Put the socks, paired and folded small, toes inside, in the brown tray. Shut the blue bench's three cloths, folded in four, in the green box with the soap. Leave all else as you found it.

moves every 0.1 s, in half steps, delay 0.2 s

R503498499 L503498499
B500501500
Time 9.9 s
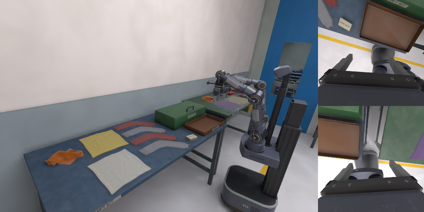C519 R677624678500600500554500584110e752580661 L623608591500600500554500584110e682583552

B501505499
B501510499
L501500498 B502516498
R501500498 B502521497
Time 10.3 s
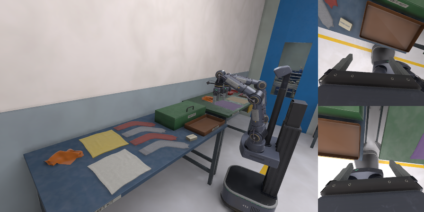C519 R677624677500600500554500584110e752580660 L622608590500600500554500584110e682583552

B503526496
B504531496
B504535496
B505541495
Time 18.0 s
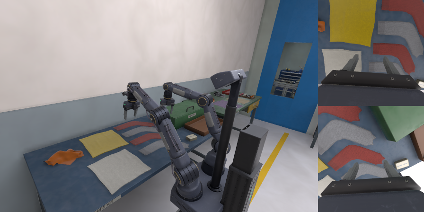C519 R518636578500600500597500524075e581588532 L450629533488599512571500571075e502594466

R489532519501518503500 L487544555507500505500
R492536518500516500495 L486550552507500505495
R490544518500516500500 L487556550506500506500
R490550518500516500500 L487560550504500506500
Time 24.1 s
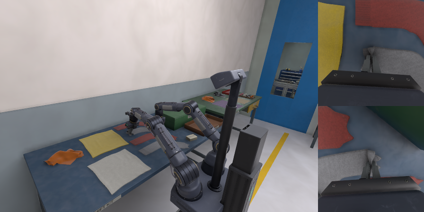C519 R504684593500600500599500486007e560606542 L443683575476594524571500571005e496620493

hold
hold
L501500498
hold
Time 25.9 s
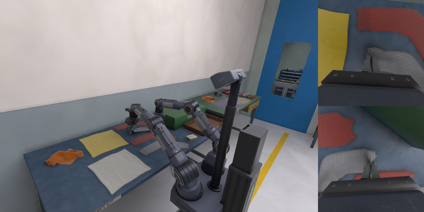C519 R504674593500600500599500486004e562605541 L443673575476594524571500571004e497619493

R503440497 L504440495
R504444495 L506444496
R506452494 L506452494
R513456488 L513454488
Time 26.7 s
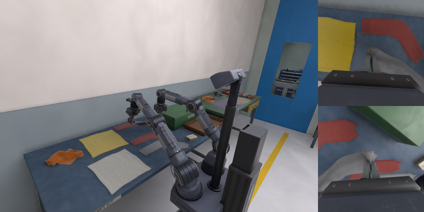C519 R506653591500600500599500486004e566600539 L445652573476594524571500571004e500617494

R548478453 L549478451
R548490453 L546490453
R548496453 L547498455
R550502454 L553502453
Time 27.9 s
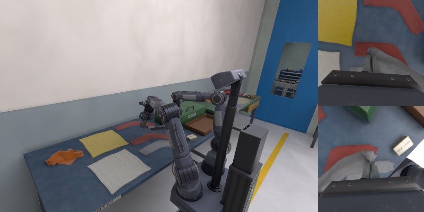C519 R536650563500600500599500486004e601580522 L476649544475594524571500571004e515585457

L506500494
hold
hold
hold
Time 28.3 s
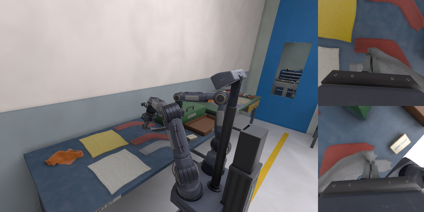C519 R539651560500600500599500486004e606579522 L478650542476594524571500571004e516583453

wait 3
R501508496 L501508496
R503518492 L503518492
R505526487 L505526487
R508528484 L506528483
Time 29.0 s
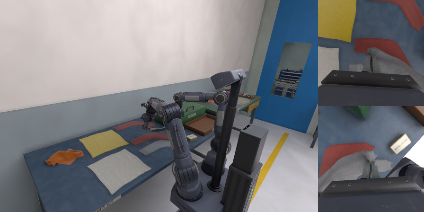C519 R539652560500600500599500486004e606579522 L479651541476594524571500571004e516583453

R510526478 L510526478
R509522474 L510522472
R511520468 L512520466
R513522464 L513522464
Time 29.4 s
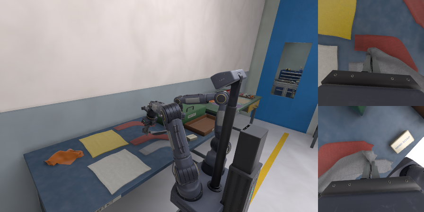C519 R540658557500600500599500486004e607579522 L480657538476594524571500571004e516583451

R513526462 L515526463
R513530462 L515530463
R513534462 L513534462
R513534462 L513534464
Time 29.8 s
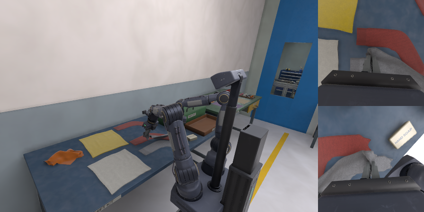C519 R543663550500600500599500486004e611578521 L482662531476594524571500571004e517582446

R513536464 L512536466
R513538469 L511538468
R511538474 L510538472
R508534477 L508534477
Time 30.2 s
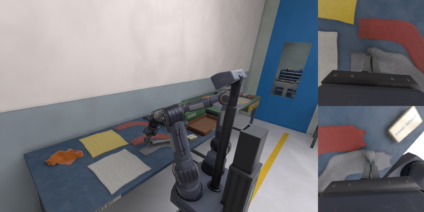C519 R545671542500600500599500486004e612578520 L485670524476594524571500571004e517581441

R506530483 L508530484
R505526487 L507526487
R505524491 L506524489
R503520492 L503520492
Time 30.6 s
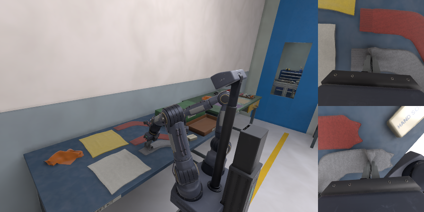C519 R547678538500600500599500486004e611578520 L486677519476594524571500571004e517581440

R504516495 L502516494
R501510496 L501510496
L501504496
hold
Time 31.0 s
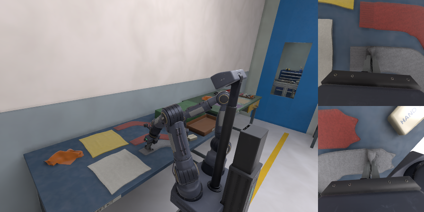C519 R547682537500600500599500486004e609578519 L486681518476594524571500571004e517581441

R503500499
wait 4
R501502498 L502502501
R501504498500500500510 L502506501500500500510
R501504498500500500505 L501506498500500500505
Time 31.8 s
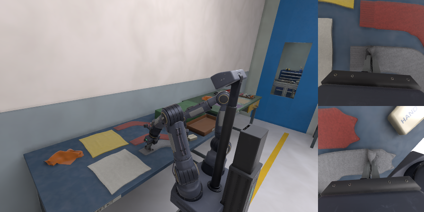C519 R547682537500600500599500486004e608578519 L486681518476594524571500571004e517581442

L501502498
R502500501
hold
hold
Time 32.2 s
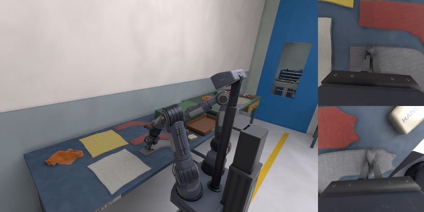C519 R547683537500600500599500486014e608578519 L486682518476594524571500571012e517581442

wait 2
R503500499500500500510 L501500498500500500510
R505500498 L498500495
R510500497500500500519 L494500492500500500520
R514498496 L493500491
R513498498502500501515 L494498492500500500510
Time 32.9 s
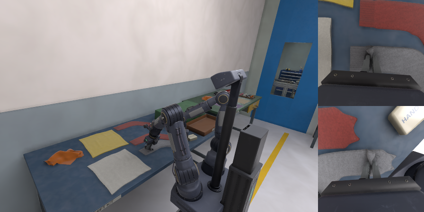C519 R547683537500600500599500486008e608578519 L486682518476594524571500571013e517581442

R513500498 L493498491
R511500498500500500510 L493500491500500500509
R511500498 L493500491
R513500498500500500509 L495500490500500500510
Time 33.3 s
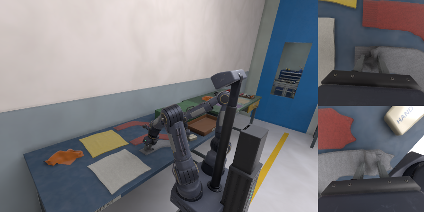C519 R550683536500600500599500486037e611578519 L484682516476594524571500571037e517581441

R514500496 L493500489
R512498496 L493498491
hold
R504496499 L499496497
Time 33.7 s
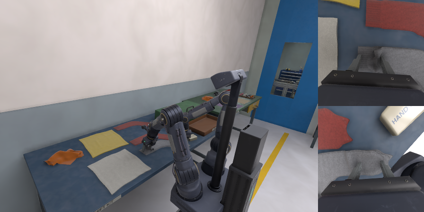C519 R552683536500600500599500486056e613578520 L483682514476594524571500571056e516581439

R502482501 L500482500
R503466499 L503464499
R501456498 L503454499
R501454498 L503454499
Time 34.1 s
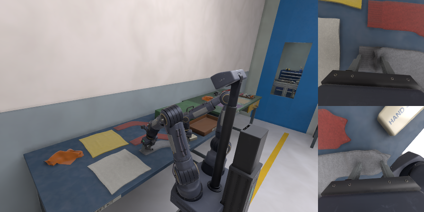C519 R553682536500600500599500486056e615578521 L482681514476594524571500571056e516581438

R500454500 L500454500
R503458499 L500460500
R503472499 L500472500
hold
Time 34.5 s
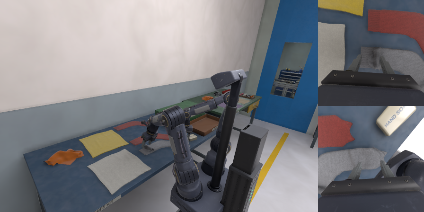C519 R553673536500600500599500486056e622579522 L482672514476594524571500571056e518581433

hold
hold
hold
R511512498501500504496 L492486487498500499500
R521522495501500509492 L480474474495500496500
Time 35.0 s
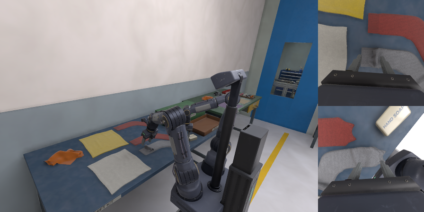C519 R553669536500600500599500486056e624579523 L482668514476594524571500571056e518581432

R528530493500500511500 L470462464492500493500
R528532493500500511488 L463458460491500490500
R525534494501500509500 L459454454491500490500
R518528496 L458452451491500490500
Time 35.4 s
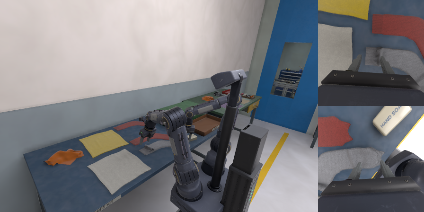C519 R556673535495600501599505486049e629580525 L478664509479595521571500571056e518581429

R510524497501500503500 L456450451489500490500
R503520499 L456452451489500490500
R502520501 L459456454489500490500
R502518501 L463460460491500490500
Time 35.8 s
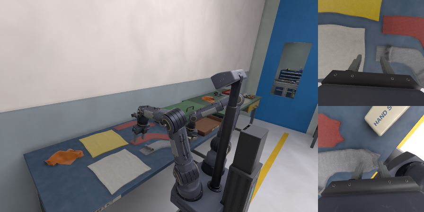C519 R560680534491600501599509486044e632581526 L469654500486598514571500571056e518581426

R503514499 L471466467492500493500
R501508498 L480474474494500494500
R501504498 L490486486
L496494494
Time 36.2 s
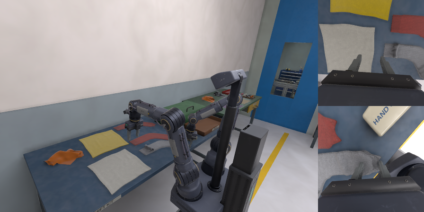C519 R560684535491600501599509486044e629581525 L461646492492599508571500570056e516582428

hold
hold
R500502500499500502496
R498502499499500502491
R496502499501500503500
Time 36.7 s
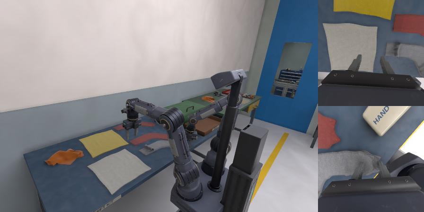C519 R560684535491600501599509486044e629580525 L459644490494600506571500570056e516582429

R494502500501500504487
R496502501501500504500
R496502501501500504494
R496502499501500504500
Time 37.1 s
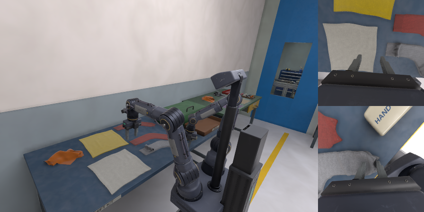C519 R559684535490599502598511486031e629580525 L459644490494600506571500570056e516582429

R496502499501500504496
R496502501501500504500
R496500501500500506495
R496502501502500507500
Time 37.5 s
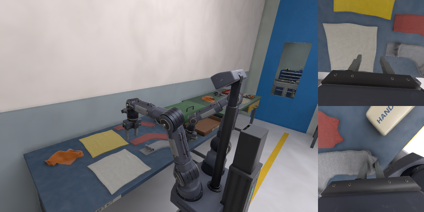C519 R558684535487599502598513486021e629581525 L459644490494600506571500570056e516582429

R498502499502500507496
R496502499502500507500
R496502501500500506496
R494502500
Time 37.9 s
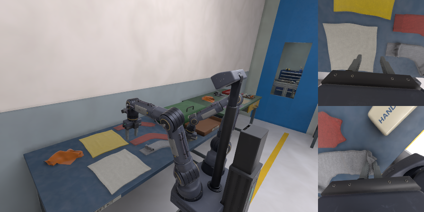C519 R557684535483599503598517486013e631581526 L459644490494600506571500570056e516582429

R496502501
hold
hold
hold
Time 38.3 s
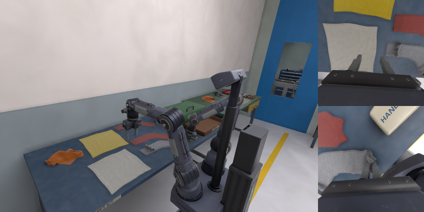C519 R556684535480598503597520486008e631581526 L459644490494600506571500570056e516582429

R501502498500500500495
hold
hold
R502502501
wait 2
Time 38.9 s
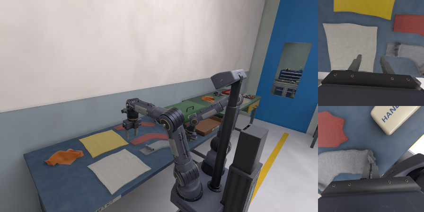C519 R555684535480598503597521487004e631581526 L459644490494600506571500570056e516582429

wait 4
R497494497501498498500
R491482497499496496500
R485472495500492494500
R483466494499490491500
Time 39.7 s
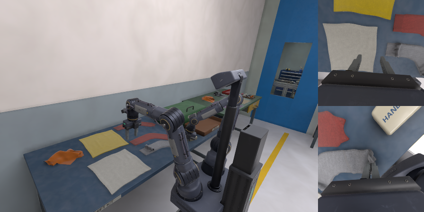C519 R555683535480598503597520487004e631581526 L459644490494600506571500570056e516582429

R482464492499490491500
R483466494499492491500
R485470495500492494500
R489478494499494496500
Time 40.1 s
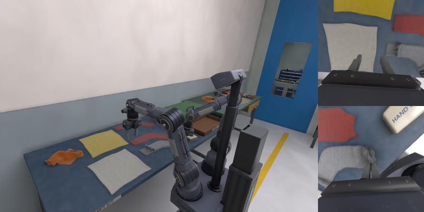C519 R551676534486599501599514493004e627580524 L459644490494600506571500570056e516582429

R495488496e489496490
R501494498501498498500
R503498499
hold
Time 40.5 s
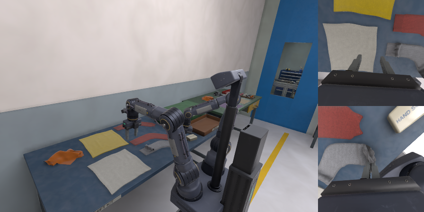C519 R549673533489599500599511496004e625579523 L459644490494600506571500570056e516582428

hold
hold
R502500501
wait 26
R485478495499492496500 L491494488
R467456491501486492500 L480488478
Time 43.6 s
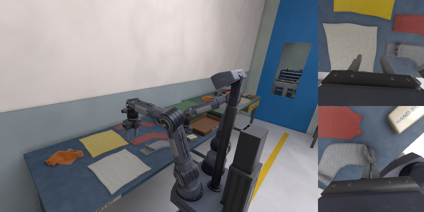C519 R549673533490599500599510497004e624579522 L459644490494600506571500570056e516582428

R454444486502480488500 L470484466
R450448485500476487500 L467482461
R448454484500474487500 L462480457
R450462485501474490500 L461478459
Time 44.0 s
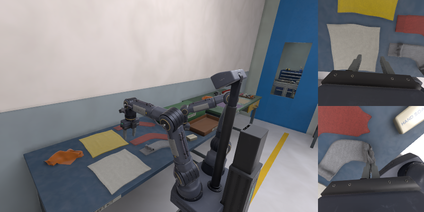C519 R543666532495600500600505505004e618578520 L456643486494600506571500570056e515582428

R450468485503474491500 L460478456
R450474487503474491500 L462480457
R448480486504474489500 L461480459
R448486484504474489500 L466482465
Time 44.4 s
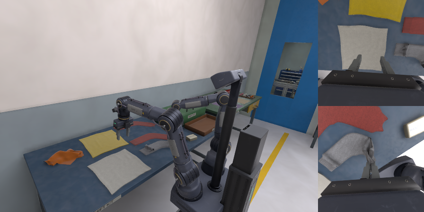C519 R532657529503600501597497523004e605578515 L447638478494600506571500570056e514582428

R448498484503474491500 L474484472
R446508485505474491500 L483488477
R446520485505476491500 L492494487
R448526486505476491500
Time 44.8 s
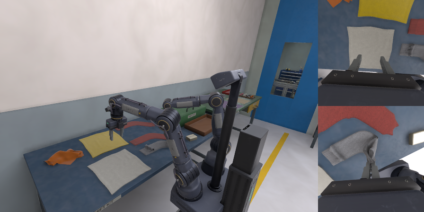C519 R522654526510599504592489539004e591580511 L440635471494600506571500570056e512583429

R450532485505478491500
R450536485507480492500
R446544485507480492500
R446548485506482494500
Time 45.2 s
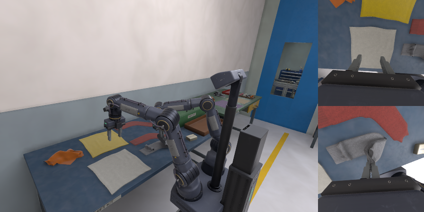C519 R509660523517598511581480555004e576586508 L438634469494600506571500570056e511583429

R450550487506484494500
R458548487506486494500
R467540491506490496500
R474532491505494498500
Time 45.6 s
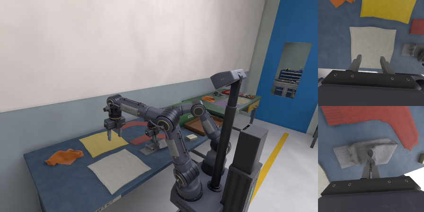C519 R499668520520596517573474563004e562595504 L438635469494600506571500570056e511583429

R479526493505496498500
R483522494503496497500
R489518496503496497500
R492512497
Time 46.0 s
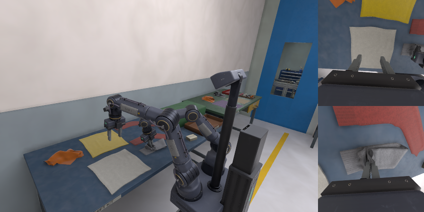C519 R492677518523595523568468566004e554602501 L438634469494600506571500570056e511583429

hold
hold
hold
R502500501
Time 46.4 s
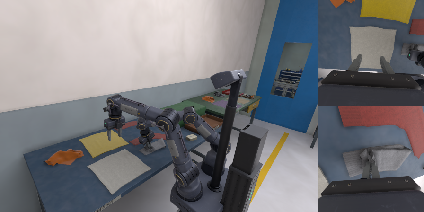C519 R489680518524594524567466566004e551605501 L438634469494600506571500570056e511583429

L502496501
hold
L504498501
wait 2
L502498501
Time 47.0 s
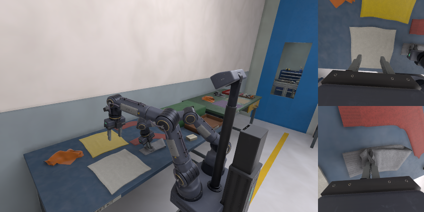C519 R489680518524594524567466566004e551605501 L438634469494600506571500570056e511583430

R503498499500500500510
R501498498500500500508
R498496495500500500521
R496494494
R494492492500500500520
R493488489
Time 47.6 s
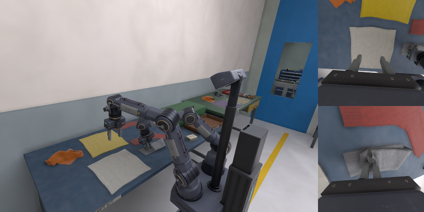C519 R489680517524594524567466566012e551606500 L438634469494600506571500570056e511583430

R491484488500500500517
R493478489
R494474492500500500503
R499464497497502503500
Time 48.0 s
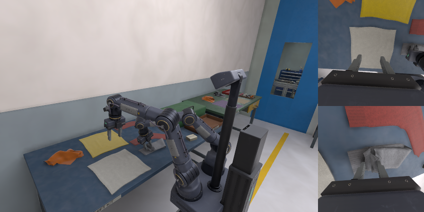C519 R487678515524594524567466566035e550607500 L438634469494600506571500570056e511583430

R504456501494504506500
R508456507490506511500
R513466511489508513504
R521480518487510514500
